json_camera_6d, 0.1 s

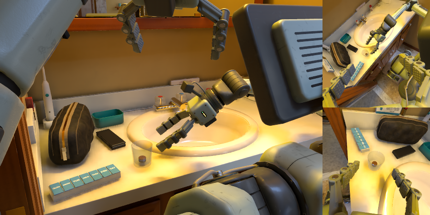R 0 83 729, -79 59 19, -2 -32 95, 92. L 24 -93 435, 14 47 87, 97 13 -22, 116. Camera 397, 0 -94 -33
{"right": {"position": [0.000, 0.083, 0.729], "rotation": [-0.618, -0.740, -0.266, -0.018, -0.325, 0.946], "gripper": 0.092}, "left": {"position": [0.024, -0.093, 0.435], "rotation": [0.223, -0.872, 0.437, 0.965, 0.134, -0.224], "gripper": 0.116}}

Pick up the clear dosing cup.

{"right": {"position": [-0.026, 0.103, 0.735], "rotation": [-0.618, -0.740, -0.266, -0.018, -0.325, 0.946], "gripper": 0.092}, "left": {"position": [0.024, -0.093, 0.435], "rotation": [0.223, -0.872, 0.437, 0.965, 0.134, -0.225], "gripper": 0.116}}
